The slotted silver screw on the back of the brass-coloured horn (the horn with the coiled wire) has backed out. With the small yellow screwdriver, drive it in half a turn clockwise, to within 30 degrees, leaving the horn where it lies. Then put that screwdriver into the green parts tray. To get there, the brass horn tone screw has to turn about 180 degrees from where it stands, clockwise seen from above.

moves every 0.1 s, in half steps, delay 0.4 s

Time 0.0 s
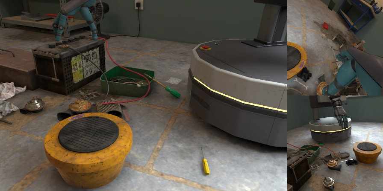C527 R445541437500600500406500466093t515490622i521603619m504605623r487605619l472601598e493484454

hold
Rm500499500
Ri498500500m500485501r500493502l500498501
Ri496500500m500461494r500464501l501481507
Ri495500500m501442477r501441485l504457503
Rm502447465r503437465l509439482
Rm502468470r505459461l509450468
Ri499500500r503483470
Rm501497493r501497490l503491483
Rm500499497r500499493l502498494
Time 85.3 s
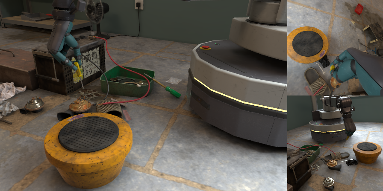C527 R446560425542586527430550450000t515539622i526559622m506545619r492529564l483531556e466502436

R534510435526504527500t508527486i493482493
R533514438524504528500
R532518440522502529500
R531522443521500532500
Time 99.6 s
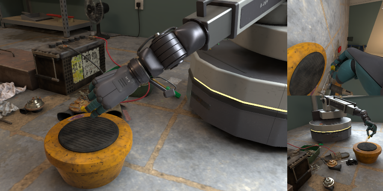C527 R468571381441569541445503417006t515537621i524560622m506557622r492528565l483531557e528527401

R464474569486514469500
R461480572485512467500
R459488576483510468500
R458494579482510469500
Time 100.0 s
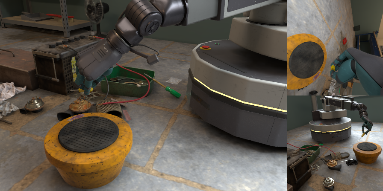C527 R462564393462581545434510425006t515537621i524560622m506557622r492529564l483531557e515513409

R456502584480508470500
R455508587478506471500
R455512587478504471500
R454516589474504473500
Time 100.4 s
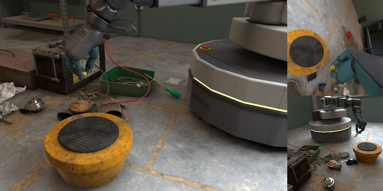C527 R456559407486592538431518430006t515537621i524560622m506557622r493529564l483531557e499505423

R456522589474502475500
R457526586470500477500
R460530582469498480500
R460536579467498481500
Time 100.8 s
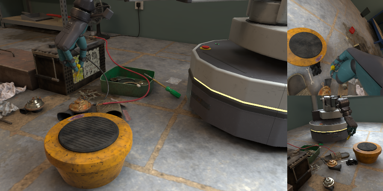C527 R447560424509597523432523430006t515537621i524560622m506557622r493529564l483531557e480504444

R465540570468498483500
R467546567468496485500
R472544558469496489500
R477538546473496492500
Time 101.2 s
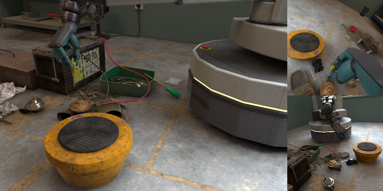C527 R438565442527596502436520426006t515537621i524560622m506557622r493529564l483531557e463511469

R484530533481498494500
R488522524487498498500
R495512512493500499500
hold
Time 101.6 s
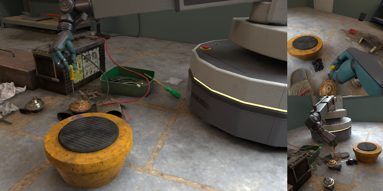C527 R431575457539589478440507420006t514537621i524560622m506557622r493529564l483531557e450525491

hold
hold
R499506498
R501512497500502500500
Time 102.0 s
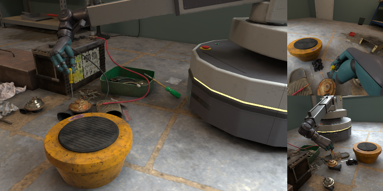C527 R428579462542585469441500419006t514537621i524560622m506557622r493529564l483531557e445533499

R501516497500504500500
R501514497500506500500
R501512497
R502508499500502500500
R502506499
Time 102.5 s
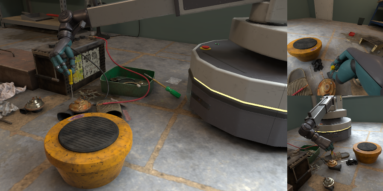C527 R428581462542585469441499420006t514537621i524560622m506557622r493529564l483531557e446535499

hold
R500500500
hold
hold
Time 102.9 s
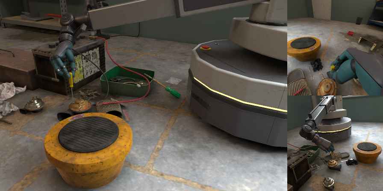C527 R428583462541585467438499421006t514537621i524560622m506557622r493529564l483531557e447537499

hold
R498502501
hold
R500504500
hold
R500504500
R500504500
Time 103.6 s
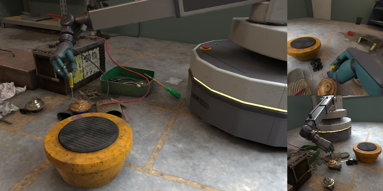C527 R428584462541585467438499421006t514537621i524560622m506557622r493529564l483531557e447537499

R500504500
R500502500
R500504500
hold
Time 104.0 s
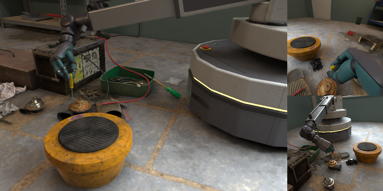C527 R428584462541585467438499421006t514537621i524560622m506557622r493529564l483531557e447538499

R500500500
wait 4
Rt503515494i498491497m499494497r499500498
R500500500499502498500
R500504500497502495500
R501506497494502492500
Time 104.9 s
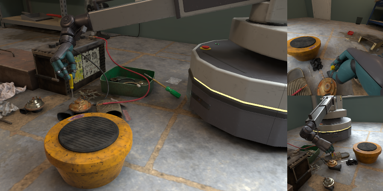C527 R428585462541585467438499421006t515537621i524560622m506557622r493529564l483531557e447538499

R503504496492504489500
R503504494494506488500
R505504493494508488500
R505506493494508488500
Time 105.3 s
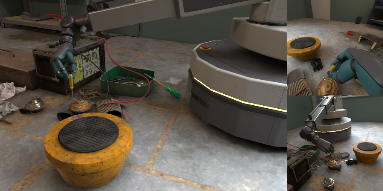C527 R429585462542584466437500422006t515537621i523561622m505557622r492529564l483531557e447539499

R505504493492508489500
R503504494493506490500t501516494m501495499
R504504495494504492500
R503504496496504493500
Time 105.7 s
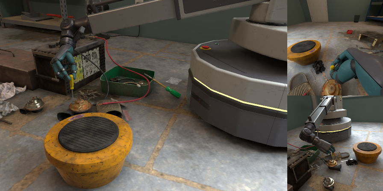C527 R429585460547578459434501425006t515537621i523561622m505557621r492529564l483531557e446541500

hold
hold
R502504499
R502506499t502525488i498486496m499491496r500500499
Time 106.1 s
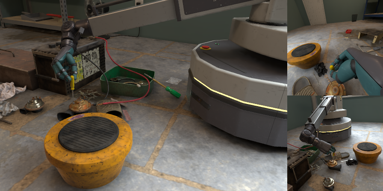C527 R430585459550573454431502427007t515537622i523560622m507556622r492529564l483531557e446544501

R500508500t503530484i497483494m498488494
R500510500t503531483i497482494
Rm499488494
hold
Rt502529484
hold
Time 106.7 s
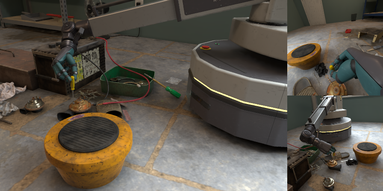C527 R430585458551572453431502428006t516537622i523560622m506556622r492529564l483531557e446545500

R501508502500502500500
R500508504496510500500
R499510507492518497500
R500510509490524498500
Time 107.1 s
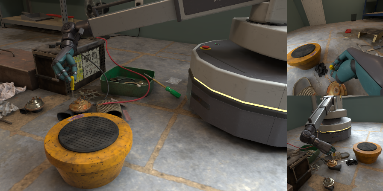C527 R430586458551572453431502428006t516538621i523561622m506557622r492529564l483531557e446545500

R501512511489530497500
R499512512488532495500t501528485
R498512513487532493500
R497512511489530492500
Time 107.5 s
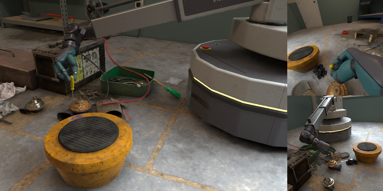C527 R430586459547570446425500434005t516538621i523561622m506557622r492529564l483531557e449546502

R497512508492528493500
R498512505495518496500
Rt501526487i497479493
hold
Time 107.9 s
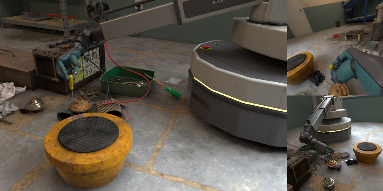C527 R429586461537564433413497450005t515539621i523561623m507557622r492529564l483531557e457550506

hold
R502510499499504498500
R500510500498510496500
R500510500500514496500
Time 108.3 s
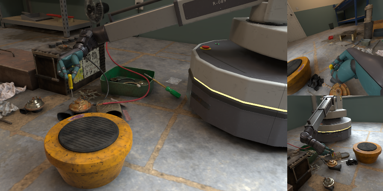C527 R428586462529560426407498462004t515540620i524562623m507557622r492529564l483531557e461551508

R502512499500516496500t500524488
R502512499499514498500
Rt505523487i497486495m499487494
R500500500m499486494r500500498
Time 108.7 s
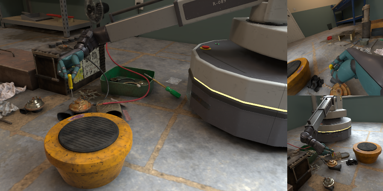C527 R428586463527559424406499467004t515540620i524562623m507557622r492529564l483531557e463552508

Rt501491505i501501501m501504503r499502514l499501514
Rt501494505i502499500m503503503
Rt501496504m503500502
Rt501503499i500498499m501498499r500501503l500501504
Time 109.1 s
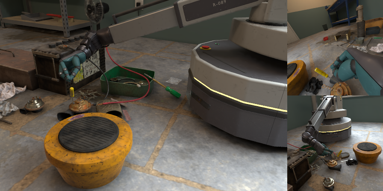C527 R428587462522558422404500474000t514548617i523553621m505553620r492529564l483531557e466552506

Rt503519491i497491497m499489495r500499497l501500498
Rt504526486i496487495m498486492r500499496l502499496
Rt502516493i498491497m499490496r500499496
Rt501508497i499495498m500496498r500499497l501500497
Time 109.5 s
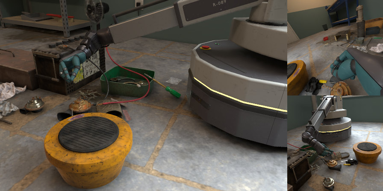C527 R428587462522558422404500474000t515544622i524553621m506553623r491531578l482532570e467552506

Rt501504498i501500500m498497498r500499497l501500498
Rt500489503i502514503m498493494
Rt499470505i499531503m498487481r500500501l501500501
Rt497451503i494545499m499486470r500501502l500501502
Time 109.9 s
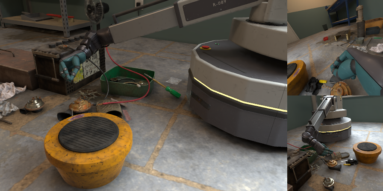C527 R428587462522558422404500474000t515546621i523552620m507551622r492530575l483531566e467552506

Rt500459500i493537496m501492472r500501503l500500502
Rt501469496r500501502l499500502
Rt501486497i496510497m501500493r500501502l499500502
Rt501491498m501500497l499500502
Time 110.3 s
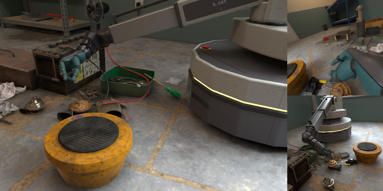C527 R428587462522558422404500474012t515530625i524572624m505542611r492529574l484531565e467552506

Rt500498499i498499500m501499498l499501504
R500502496503500501500t500503499i499495501
R501502493508500503500t499507500i499492503
R502502487515500503500t500510500i500492502
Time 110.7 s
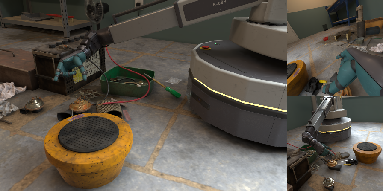C527 R428587462522558422404500474063t515492623i517603619m506537589r492531577l482531567e467552506

R503504480521500505500t500511500i500494502
R503504476524500508500t500511500i500494502
R504504478526500507500t500511500i500493502
R506504477526500507500t500510500i500490501
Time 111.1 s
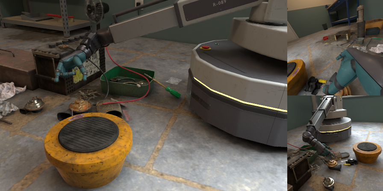C527 R428588461521562424403500474057t515495622i515597620m506536587r492531578l482532570e467552505

R506504477526500507500t500508500i500489501
R504504478524500508500t500506500i499489501
R503506476523500506500t500504500i499489500
R505508475523500506500t500504500i500489500
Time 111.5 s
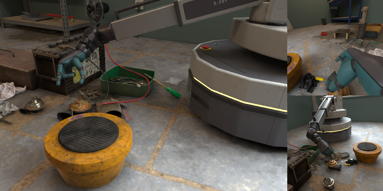C527 R429589457518575436404501474040t515508622i516589622m506536587r492531578l482532570e469547497

R505508475526500507500t500505500i500494500
R505510475526500507500t500507500i500494500
R505514475524500508500t500507500i500494500
R505518475524500508500t500508500
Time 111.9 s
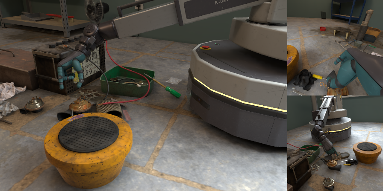C527 R430591453514586451403501474025t515516622i515576623m507536587r492531578l482532570e472542487

R505522475523500506500t500504500
R506524472525500505500t500505500
R506526472526500507500t500503499i500496500l501500500
R506526472526500507500t500501500i500501500l501500501
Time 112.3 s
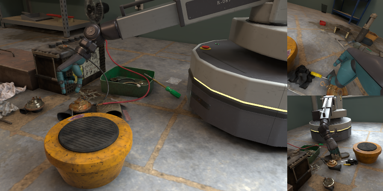C527 R431593449509593466403500474016t515522622i515569623m507536587r492531578l482532570e476540476

R506526472524500508500t500502500i500501500
R507524474522500507500
R505520479519500506500
R502516483515500503500
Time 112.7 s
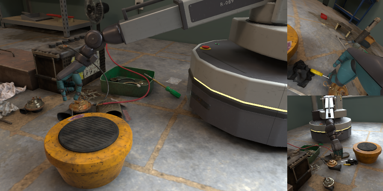C527 R432599443504599486403500474007t515528622i515564622m507536587r492531578l482532570e479542465

R502512486513500502500
R501508493
hold
hold
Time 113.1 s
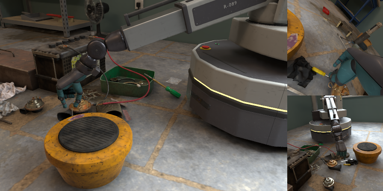C527 R433604439500600501403500474007t515529622i515566623m507536587r492531578l482532571e482545454

R502508499
R502518499
R500528500
R500534500
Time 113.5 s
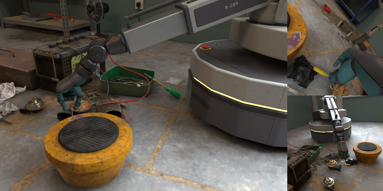C527 R433605438499600505403500474006t515530622i515566623m507536587r492531578l482532571e482547450

R501538502
R501538502
R500530500
R500522500
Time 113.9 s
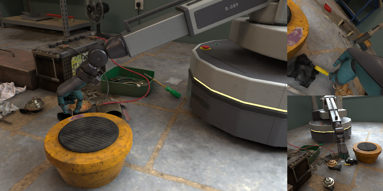C527 R433609437499600505403500474006t515530622i515566623m507536587r492531578l482532571e482550450

R500512500
hold
hold
hold
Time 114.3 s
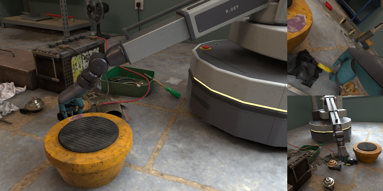C527 R433617438499600505403500474006t515530622i515566623m507536587r492531578l482532571e482556450

R500504500
R500508500
R500510500
R500510500
R500510500
R500508500
